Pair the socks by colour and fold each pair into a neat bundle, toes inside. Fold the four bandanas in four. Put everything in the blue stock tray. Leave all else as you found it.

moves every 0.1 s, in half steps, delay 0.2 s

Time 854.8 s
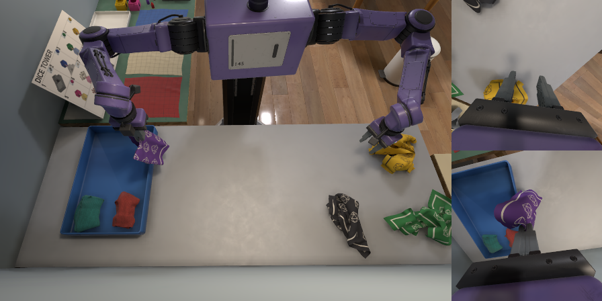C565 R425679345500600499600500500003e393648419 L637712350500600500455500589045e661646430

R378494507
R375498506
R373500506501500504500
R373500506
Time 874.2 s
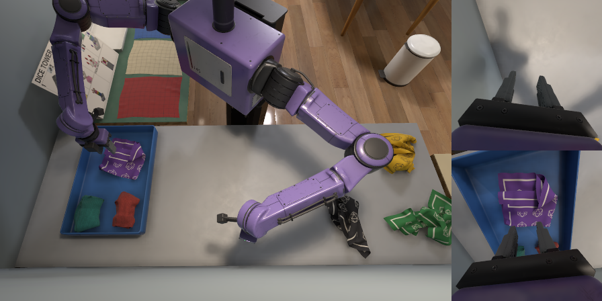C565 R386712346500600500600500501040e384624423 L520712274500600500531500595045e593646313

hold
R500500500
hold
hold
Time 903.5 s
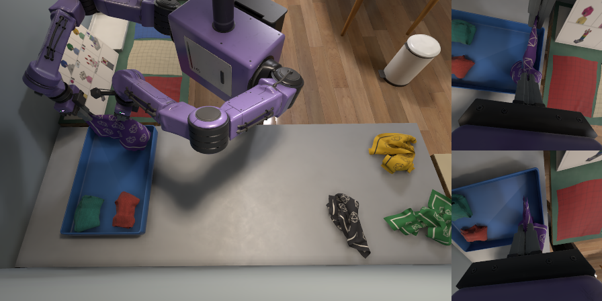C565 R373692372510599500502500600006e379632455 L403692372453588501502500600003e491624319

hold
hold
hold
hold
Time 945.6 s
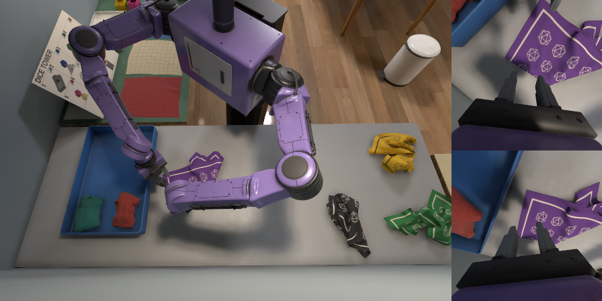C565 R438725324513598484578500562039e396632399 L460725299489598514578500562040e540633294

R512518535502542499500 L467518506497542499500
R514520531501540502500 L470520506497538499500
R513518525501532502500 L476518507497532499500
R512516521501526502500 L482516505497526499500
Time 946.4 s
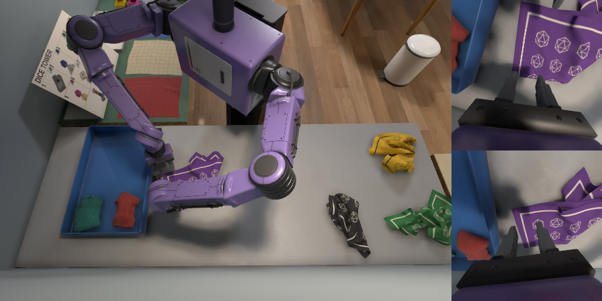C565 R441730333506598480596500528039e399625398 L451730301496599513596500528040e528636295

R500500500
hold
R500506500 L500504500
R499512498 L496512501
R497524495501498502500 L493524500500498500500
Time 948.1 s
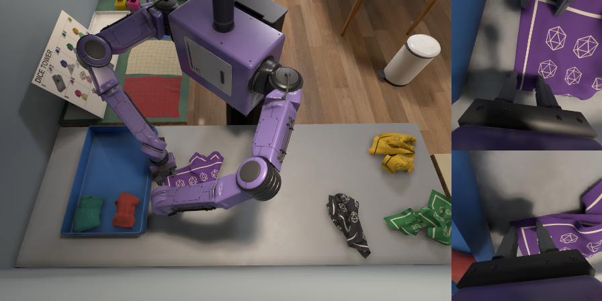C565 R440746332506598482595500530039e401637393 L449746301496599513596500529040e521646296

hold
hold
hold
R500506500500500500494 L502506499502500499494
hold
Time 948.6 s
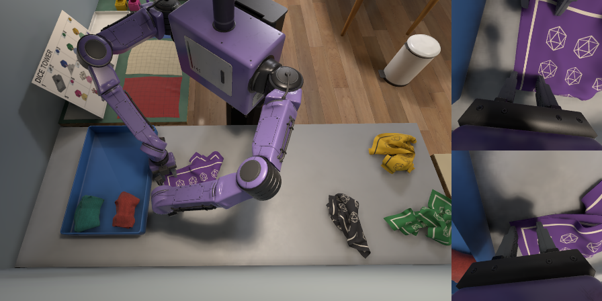C565 R440746332506598481595500530039e401637393 L449746301496599513596500529040e521646296

hold
hold
R498506501500500500494 L502506499500500500494
hold
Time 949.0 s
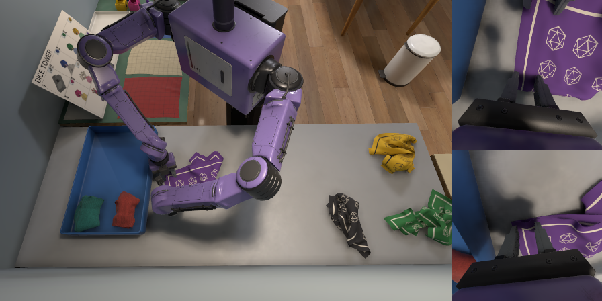C565 R440746332506598481595500530034e401637393 L449746301496599513596500529034e521646296

R498506501500500500494 L502506499500500500494
hold
hold
R497506499503500501494 L502506499502500499494
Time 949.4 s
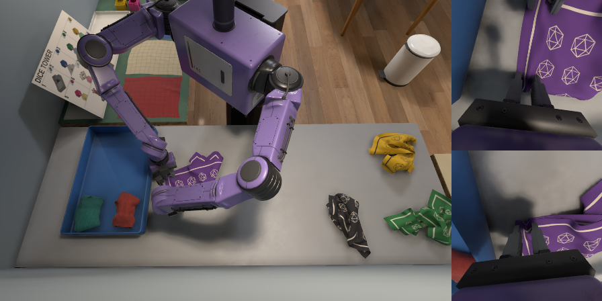C565 R440746332506598481595500530022e401636393 L449746301495599513596501529023e521646296

hold
hold
R498506501500502500500
hold
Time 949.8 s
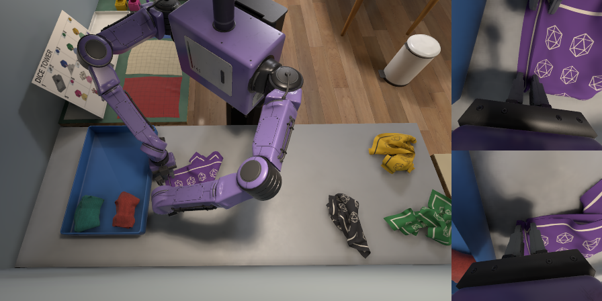C565 R440746332506598482595500530017e401637393 L449746301495599513596501529017e521646296

R498506501500500500494 L502506499499500498494
hold
hold
L502506499502500499500
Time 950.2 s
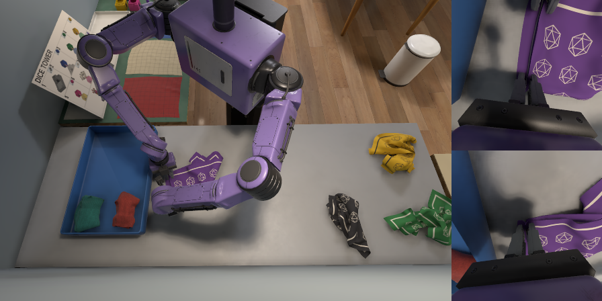C565 R440746332506598482596500530011e401636393 L449746301495599513596501529012e521646296

R498506501500500500496 L502506499502500499496
hold
hold
hold
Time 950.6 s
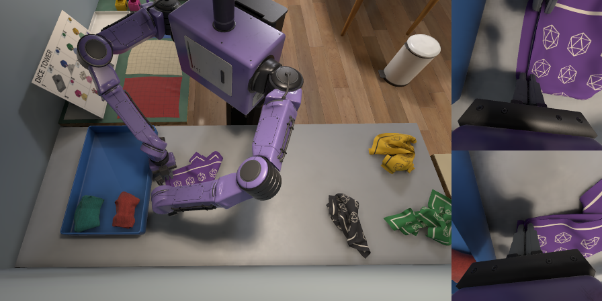C565 R440746332506598481595500530006e401636393 L449746301496599513596500529007e521646296

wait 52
R500494500 L502492499
R501478502 L504476499503500501500
R503456501e494472512 L507454500506498501495
R504436502500498500495e489460520 L509434503
R505420504500496500500e489454522 L512420506506496501500
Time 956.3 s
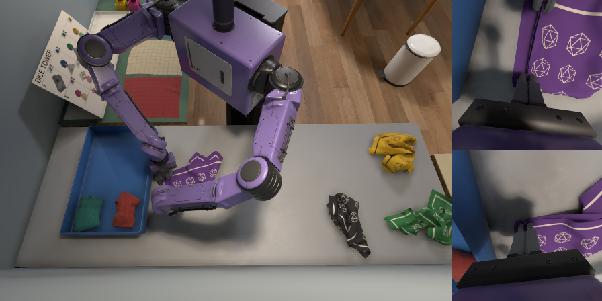C565 R440744332506598482595500530005e401634394 L449744301496599514596500529006e523644296

R505414507500494500500e489448527 L510412508506494501500
R501410504500494500500e489450530 L507408507507492503500
R501410504500492500500e488454532 L506408508506492501500
R496408505502488499500e486456536 L506408508506490501500
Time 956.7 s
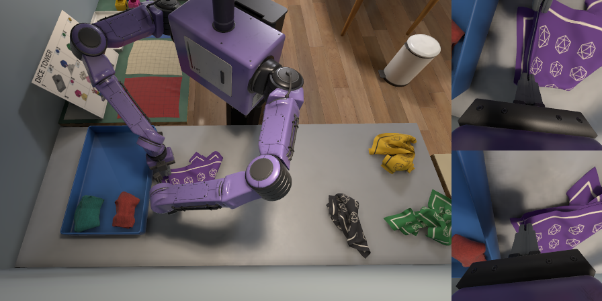C565 R441732332506598481595500532002e399626398 L451732302494598517595500532002e529637295

R493408505502486499500e485462537 L505408511504488502500
R489408505502484499500e482466541 L505408514504484502500
R485408506502482499500e482472541 L503408515503482501500
R483410507502480499500e482474541 L503408515504480499500
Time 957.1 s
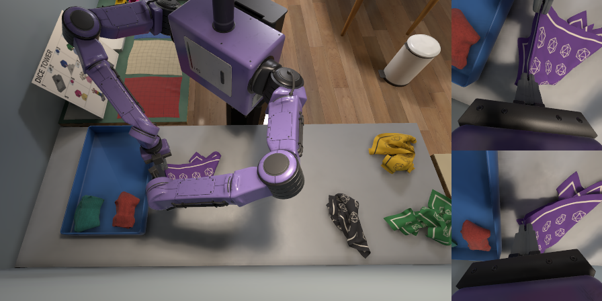C565 R440717333507598482593500537002e396619404 L452717303492598519593501537002e535630295

R480408506500478500500e484476543 L503408515504478499500
R480410506500478500500e487476541 L503408518506478501500
R479410508499478503500e489476540 L502410520504478502500
R479410508499478503500e492476537 L500412522504478502500
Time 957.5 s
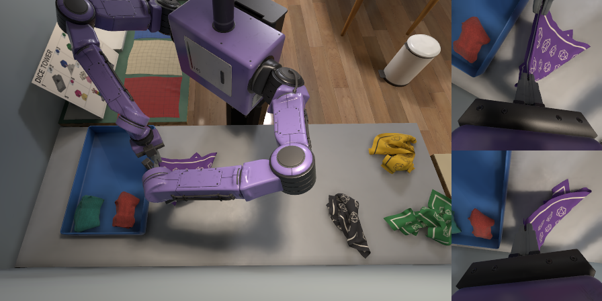C565 R437702334510598483588500548002e393615412 L452702306489597520588500548002e540624296

R477412509498478504500e492478537 L499412523502478503500
R474414508498478504500e493480536 L496412522502476503500
R471414511496476505500e495480538 L493412525502476503500
R468414510496476505500e495482538 L489412527501476504500
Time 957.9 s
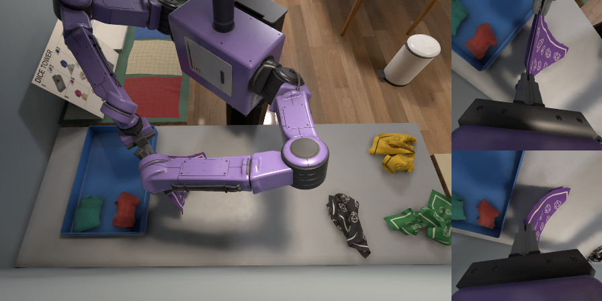C565 R434687335510598483581501558002e392611418 L452687309485597520581501558002e544619298

R466414511496476508500e495482538 L486414529501476504500
R465414512496476508500 L484414533499474506500
R463416513494476509500 L482416534500474507500
R460418513494476509500 L482420534498474508500
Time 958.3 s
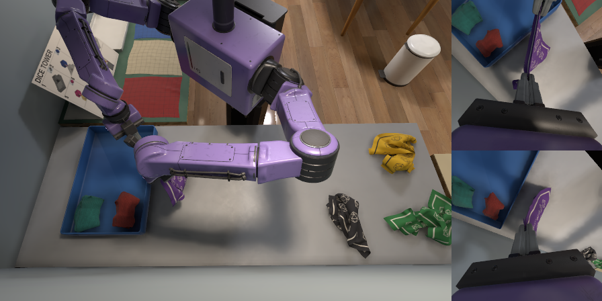C565 R429673337509598482573505568002e391608424 L451673314480596518572503569002e545614300

R462426512494476509500 L481426533498474508500
R468438510496480508500 L483438529500478507500
R474452508496484508500 L486450522501482504500
R485470506 L492470513
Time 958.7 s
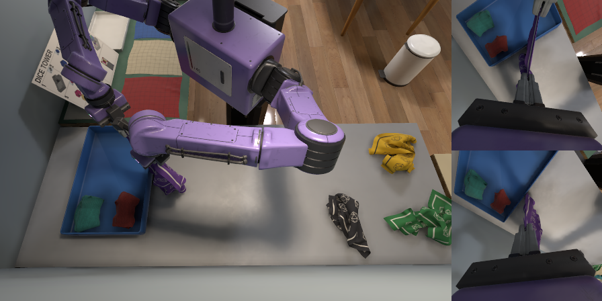C565 R422660339507598480562511577002e391606430 L448660319473595514561506579002e546609303

R492486503
R498496501500498500500
hold
hold
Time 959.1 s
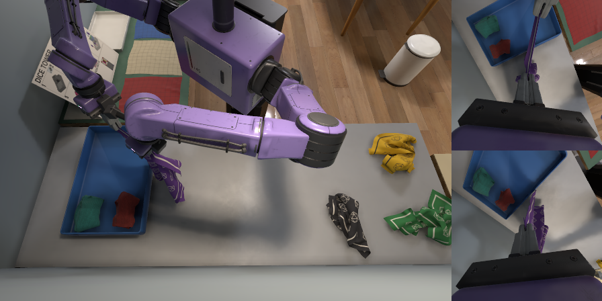C565 R420655340506598479558514580002e391605431 L446655321471595512556506582002e545607304

hold
hold
hold
hold
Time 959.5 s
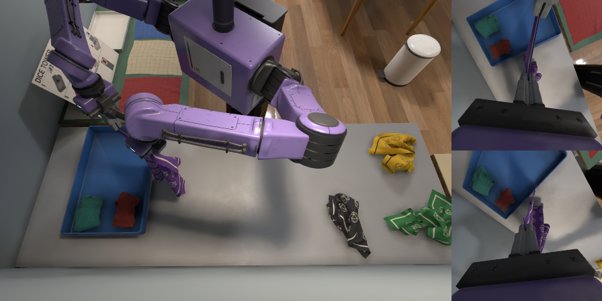C565 R420655340506598479558514580002e391605431 L446655321471595512556506582002e545607304

hold
hold
hold
hold
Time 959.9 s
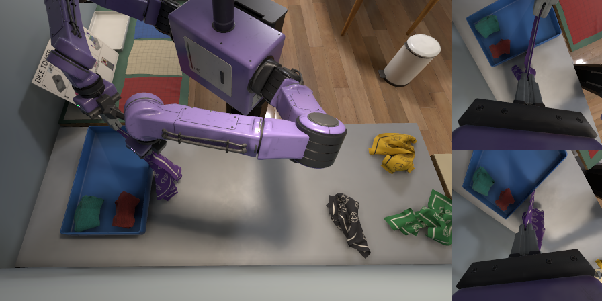C565 R420655340506598479558514580002e391605431 L446655321471595512556506582002e545607304

hold
hold
hold
hold
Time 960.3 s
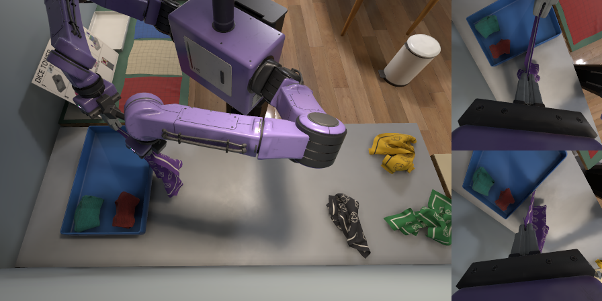C565 R420655340506598479558514580002e391605431 L446655321471595512556506582002e545607304

hold
hold
hold
hold
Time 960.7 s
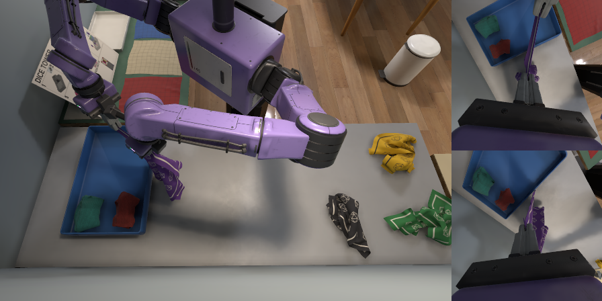C565 R420655340506598479558514580002e391605431 L446655321471595512556506582002e545607304

hold
hold
hold
hold
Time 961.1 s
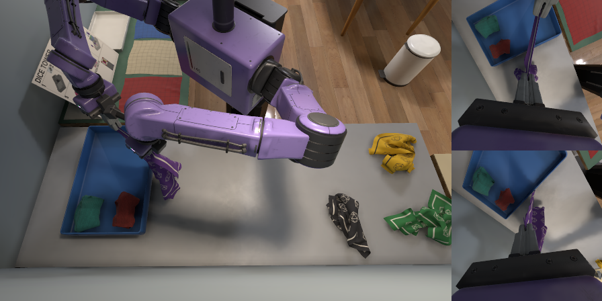C565 R420655340506598479558514580002e391605431 L446655321471595512556506582002e545607304

hold
hold
hold
hold
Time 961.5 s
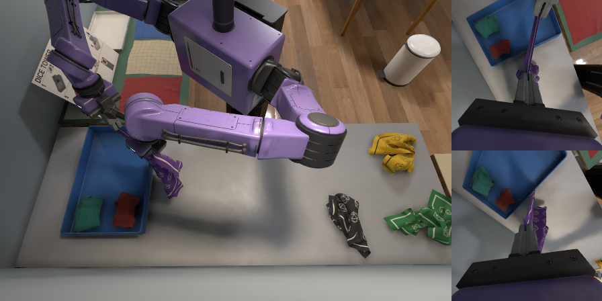C565 R420655340506598479558514580002e391605431 L446655321471595512556506582002e545607304

hold
hold
hold
hold
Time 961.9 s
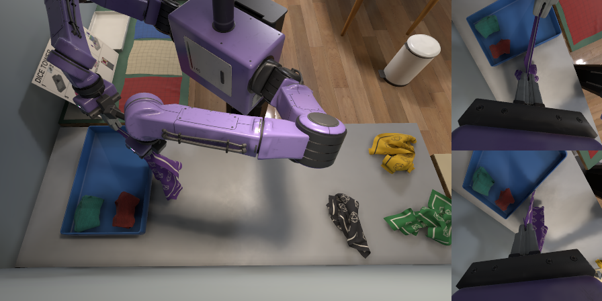C565 R420655340506598479558514580002e391605431 L446655321471595512556506582002e545607304

hold
hold
hold
hold
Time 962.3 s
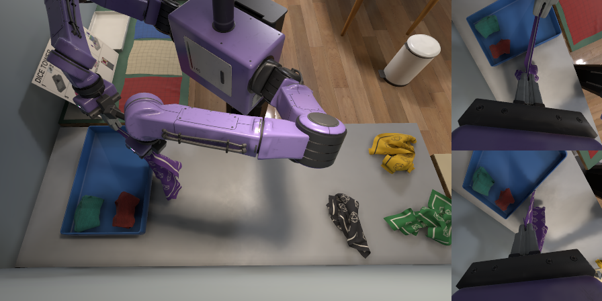C565 R420655340506598479558514580002e391605431 L446655321471595512556506582002e545607304

hold
hold
hold
hold
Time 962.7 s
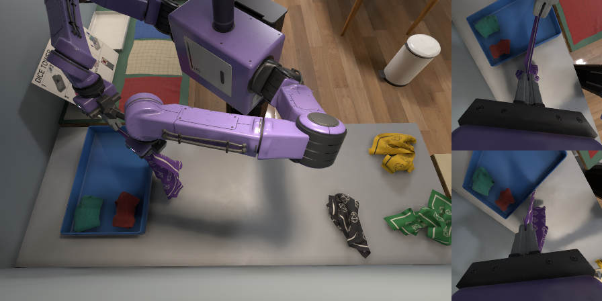C565 R420655340506598479558514580002e391605431 L446655321471595512556506582002e545607304

hold
hold
hold
hold
hold
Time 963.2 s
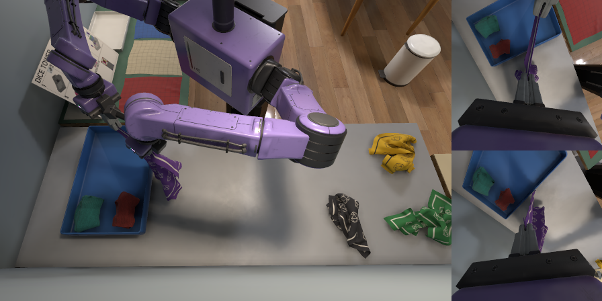C565 R420655340506598479558514580002e391605431 L446655321471595512556506582002e545607304

hold
hold
hold
hold
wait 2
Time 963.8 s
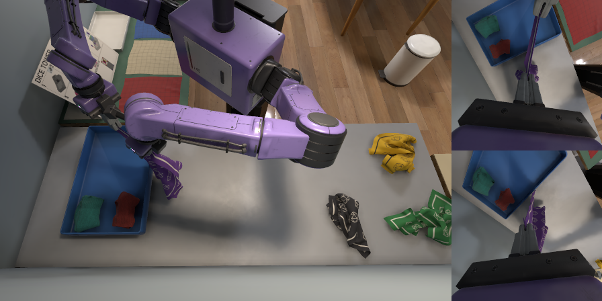C565 R420655340506598479558514580002e391605431 L446655321471595512556506582002e545607304

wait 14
B499500504
B497500512
B493500525
L504498499 B490500538
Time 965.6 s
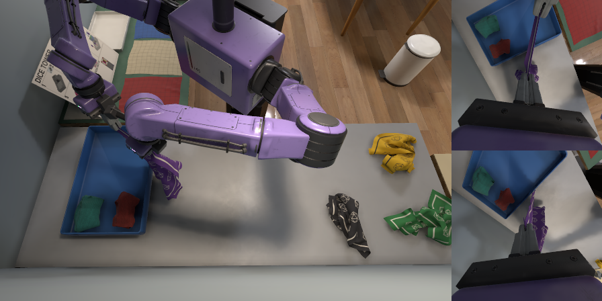C565 R421655339507598479557514581002e391605430 L447655321471595512556506583002e547607304

R504498499 B487499549
B484499559
L504498499 B481499567
R503500501 B480499573
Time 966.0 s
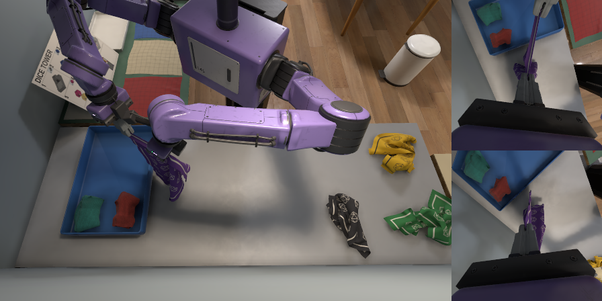C565 R435655332509598480546514588002e393605419 L463655318470595508545506589002e564607314

L504498502498498501500 B479498579
B477498583
B476498585
R501498502e498506497 B477498584
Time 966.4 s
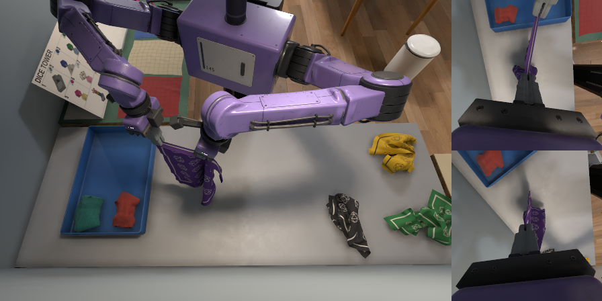C565 R460655326513598482526514596002e401605401 L492655318468595501524507597002e591607336

B478498582
B479498578
B480498572
B482499565
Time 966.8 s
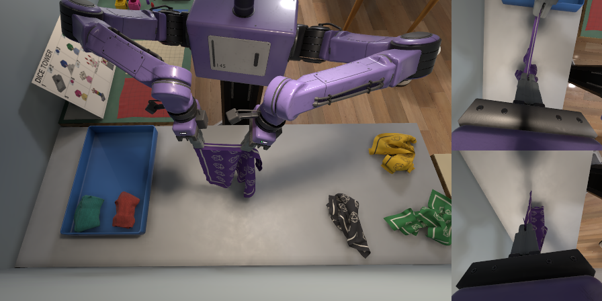C565 R489655325517598486503514599002e413606384 L521655324469595493500507600002e613607365

B484499556
B487499546
R494500499 L496500498 B490499536
B494500524
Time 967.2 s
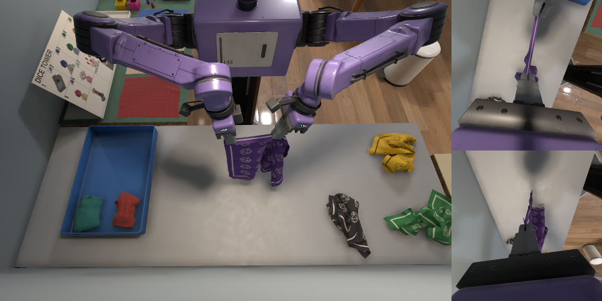C565 R508655329519598489487514598002e424606375 L540655333470595488484507598002e624607388

B497500512
L496500498
R496502498
hold
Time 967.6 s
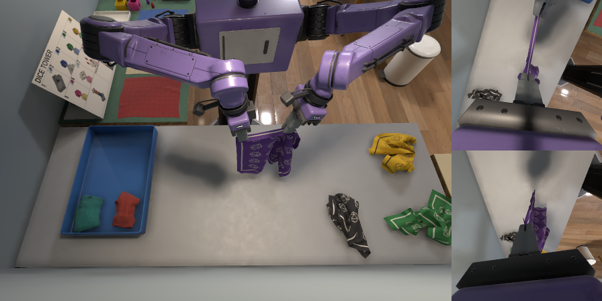C565 R513655330520598490483514598002e427606372 L545655336471595487480507598002e626607395

R498500501 L500500500500502500500
hold
hold
hold
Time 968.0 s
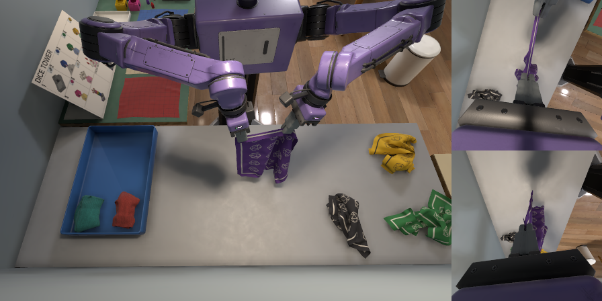C565 R513655330520598490483514598002e427606372 L544655336471595487481507598002e626607394

hold
hold
hold
hold
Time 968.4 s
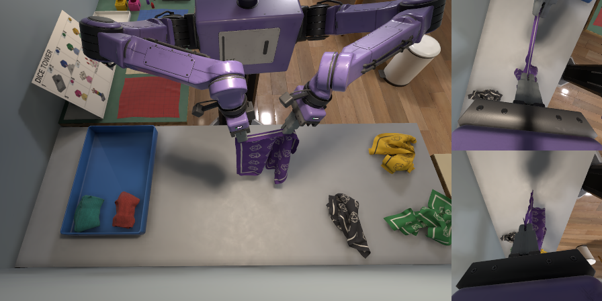C565 R513655330520598490483514598002e427606372 L544655336471595488481507598002e626607394

hold
hold
hold
hold
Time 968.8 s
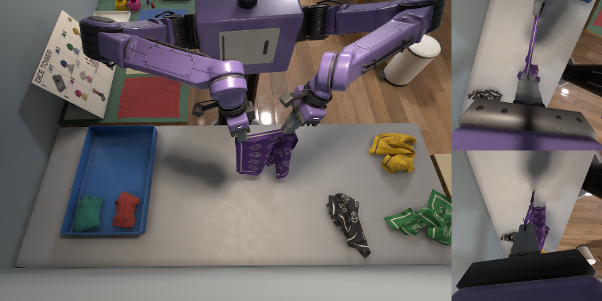C565 R513655330520598490483514598002e427606372 L544655336471595487481507598002e626607394

hold
hold
hold
hold
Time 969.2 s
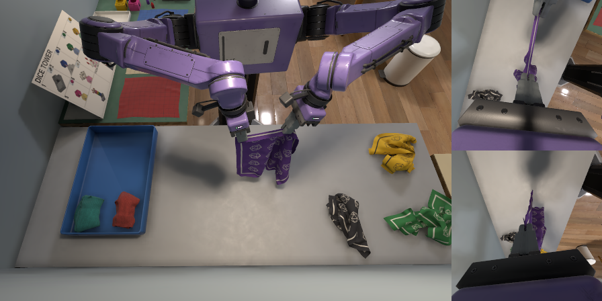C565 R513655330520598490483514598002e427606372 L544655336471595487481507598002e626607394

hold
hold
hold
hold
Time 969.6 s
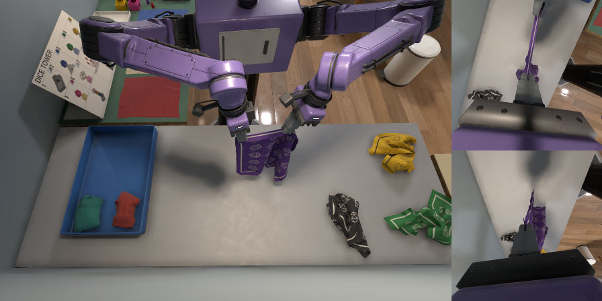C565 R513655330520598490483514598002e427606372 L544655336471595487481507598002e626607394

hold
hold
hold
hold
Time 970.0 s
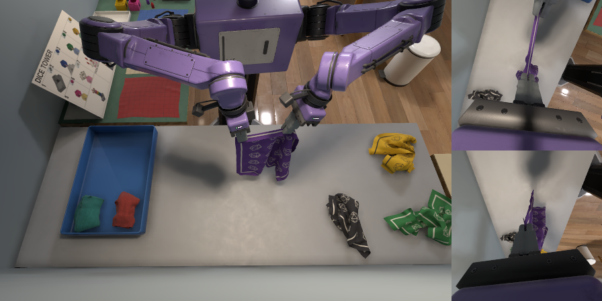C565 R513655330520598490483514598002e427606372 L544655336471595487481507598002e626607394

hold
hold
hold
hold
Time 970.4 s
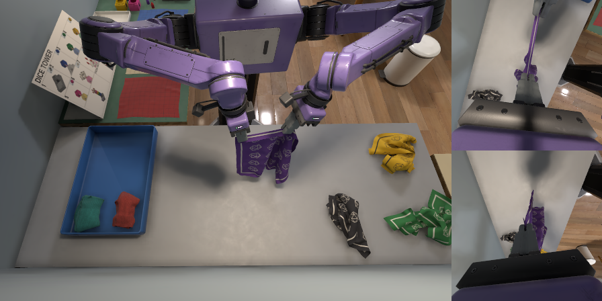C565 R513655330520598490483514598002e427606372 L544655336471595487481507598002e626607394

hold
hold
hold
hold
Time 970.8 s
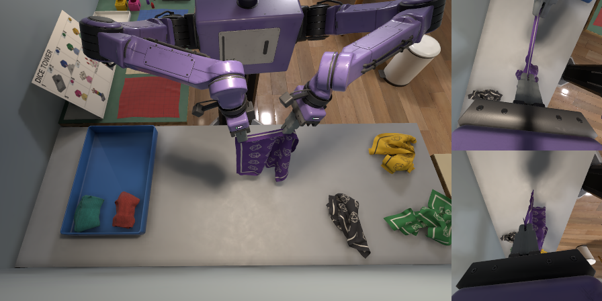C565 R513655330520598490483514598002e427606372 L544655336471595487481507598002e626607394

hold
hold
hold
hold
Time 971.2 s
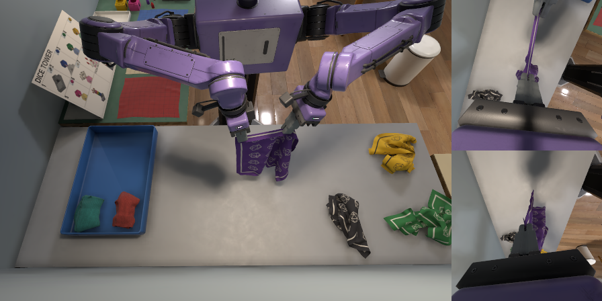C565 R513655330520598490483514598002e427606372 L544655336471595487481507598002e626607394

hold
hold
hold
hold
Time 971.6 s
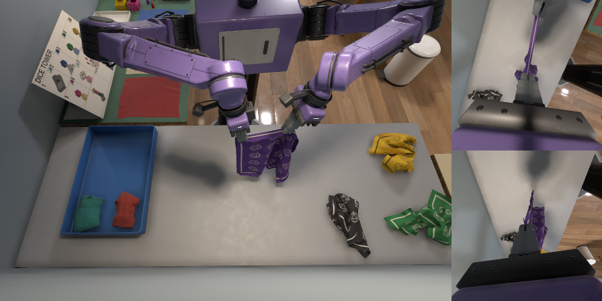C565 R513655330520598490483514598002e427606372 L544655336471595487481507598002e626607394

R522502500503502501500 L520502498500502500500
R543504499 L544504496
R572512499507504503500 L573512493503504501500
R588520497508504502500 L591522491506506501500
R587532498511506502500e579506467 L588532490506508501500
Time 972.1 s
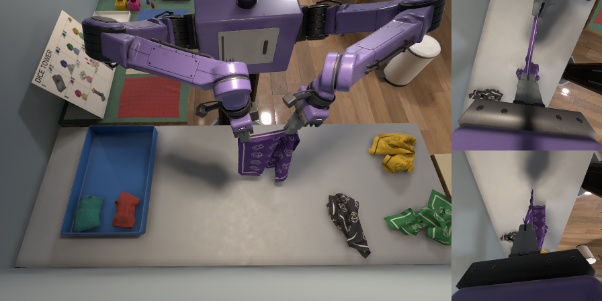C565 R517656329519598491484512598002e432605371 L549656335471595488482507598002e629609396

R569542498510508500500 L572544489506508498500
R538556498510508500500 L540556487506510498500
R508570497510508500500 L509570489507510495500
R484586499510508500500 L485584489507510495500
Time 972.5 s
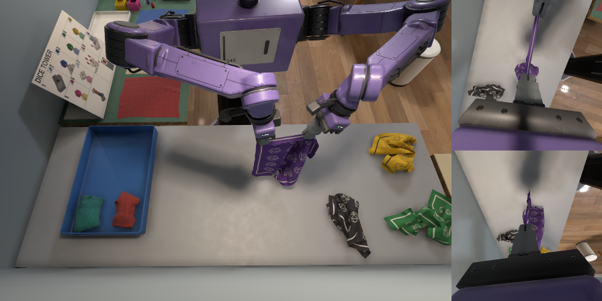C565 R530662329517598496488506599002e444606366 L562662333470595493487503599002e635614399

R470598499510508500500e477542482 L472598491505508497500
R463600499e467544484 L464600491504508499500
R458596500504506499500e460544489 L459596494503506501500
R452590501 L453588496
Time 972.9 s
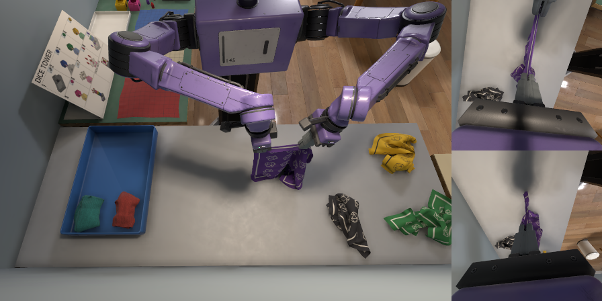C565 R527677329517599501492500600002e442612363 L559677331471596498492500600002e632617394

R446584503501504497500 L446584499500504500500
R439580503501504497500 L438580499
R432578503501504497500 L431578499498504501500
R428576501501504497500e438540512 L428576499
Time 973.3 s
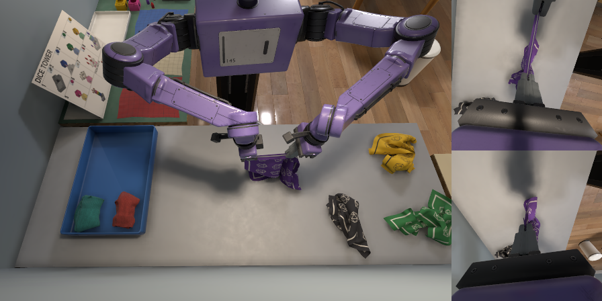C565 R519691329518598501494500600002e434618362 L551691331471596499495499600002e628621386

R426576502e439542513 L427574500498502501500
R426576502501502497500e438546516 L427574500
R428574501 L427574500
R430574500499500496500 L428574499
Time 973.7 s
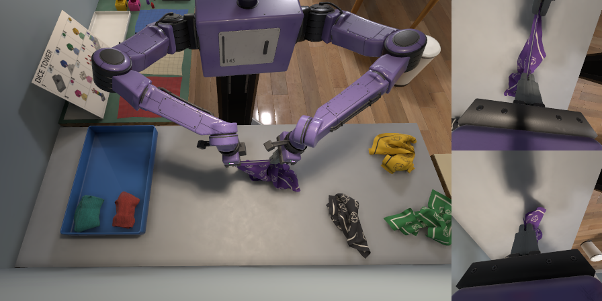C565 R507703329520598501496500600002e424624364 L539703331471596499496499600002e620626378

R430574500 L430574500500500500500
R430574500 L430572500
R428574501501500497500 L428572501499500498500
R427572500e453544527 L427570500
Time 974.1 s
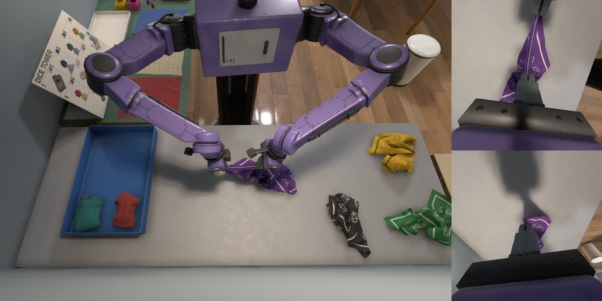C565 R496716329522598501496500600002e416631368 L528716331472596500496499600002e610632371

R426570498501502497500 L425570501499500498500
R424568499501502497500 L424568499
R424566499501500497500 L422566500499500498500
R424562499501500497500 L426560498
